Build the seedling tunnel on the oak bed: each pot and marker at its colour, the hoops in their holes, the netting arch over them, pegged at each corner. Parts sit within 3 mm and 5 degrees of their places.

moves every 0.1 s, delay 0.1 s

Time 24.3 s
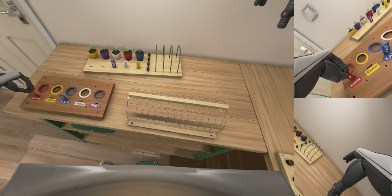C558 R578538340500600500502500600096t515488623i521606624m504606625e613543282 L365614330501600509491509401000t515460625i525447625m507445626e363536238 E502558

hold
hold
L500503499
L500505500
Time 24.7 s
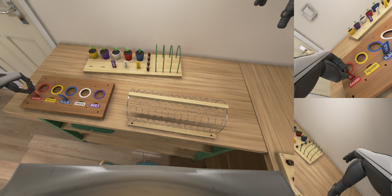C558 R578538340500600500502500600096t515488623i521606624m504606625e613543282 L365615330501600509491509401000t515460625i525447625m507445626e363536239 E502558

L500506500
L500504500
L500502500
hold
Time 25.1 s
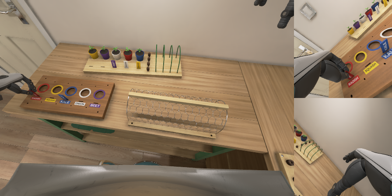C558 R578538340500600500502500600096t515488623i521606624m504606625e613543282 L365617330501600509491509401000t515460625i525447625m507445626e363537239 E502558

hold
Lt501497499i499502499m500502499
Lt500501500i500501500m500501500
Li500499500m500499500
Lt500501500i500498500m500498500
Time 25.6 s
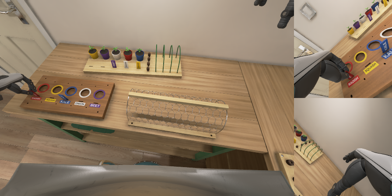C558 R578538340500600500502500600096t515488623i521606624m504606625e613543282 L365617330501600509491509401000t515461625i524446625m507445625e363537239 E502558

Lt500502500i500497500m500497500
Lt500503500i500496500m500496500
Lt500507500i500493500m500494500
L500500500
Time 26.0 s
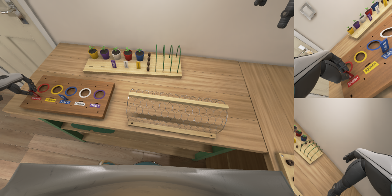C558 R578538340500600500502500600096t515488623i521606624m504606625e613543282 L365617330501600508491509401005t515463625i525444625m507443626e363537239 E502558

Lt500504500i499496500m499497500
hold
hold
hold
L500495500
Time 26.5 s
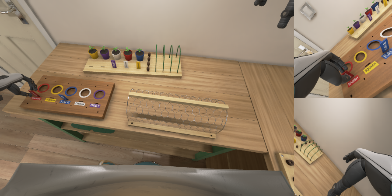C558 R578538340500600500502500600096t515488623i521606624m504606625e613543282 L365617330501600509491509401016t515469625i524438625m506438626e363537239 E502558

L500486500
L504481503
L512482507
L524487514499500500500
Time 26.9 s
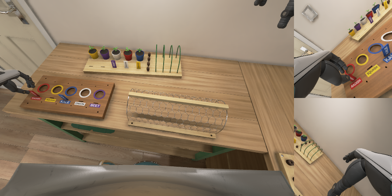C558 R578538340500600500502500600096t515488623i521606624m504606625e613543282 L366612331501600508491509401016t515469625i524438625m506438626e363535238 E502558

L536493521
L544497526499499500500
L547499528499499500500e507526527
L547500529498500500500e510526531
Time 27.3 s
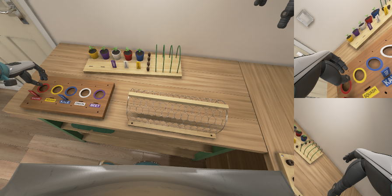C558 R578538340500600500502500600096t515488623i521606624m504606625e613543282 L382609340501600507492507401016t515469625i524438625m506438626e364541243 E502558

L547500529499500500500
L547501528499499500500
L547500528
L547500528499500500500
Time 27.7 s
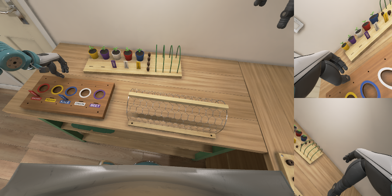C558 R578539340500600500502500600096t515488623i521606624m504606625e613543282 L402609352501600505493505400016t515469625i524438625m506438626e370553257 E502558

L547500528
L548500527499500500500
L547500527499500500500
L547500528499500501500
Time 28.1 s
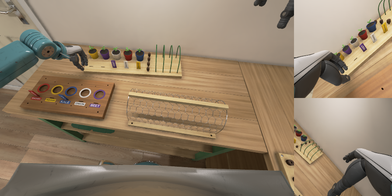C558 R578539340500600500502500600096t515488623i521606624m504606625e613543282 L424609366501600503493503400016t515469625i524438625m506438626e385563277 E502558

L547500528499499501500e539504536
L546500527499499500500
L544499526499500500500
L536500521
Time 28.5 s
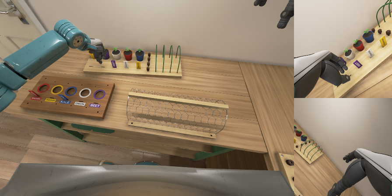C558 R578539340500600500502500600096t515488623i521606624m504606625e613543282 L442609376500600501494501400016t515469625i524438625m506438626e397564289 E502558

L526500515500500500500
L514500509
L506500503
hold
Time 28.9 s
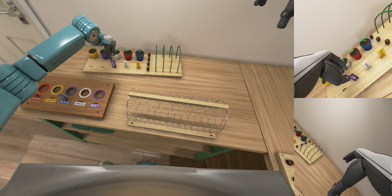C558 R578538340500600500502500600096t515488623i521606624m504606625e613543282 L451609382500600500494500400016t515469625i524438625m506438626e410563296 E502558

hold
hold
hold
L499507501
L499513501
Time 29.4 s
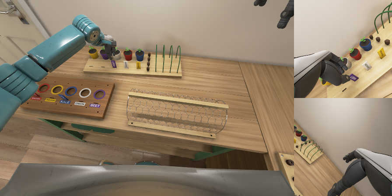C558 R578539340500600500502500600096t515488623i521606624m504606625e613543282 L451609382500600500494500400016t515469625i524438625m506438626e410564296 E502558

L500517501
L500517501
L500515500
L500512500
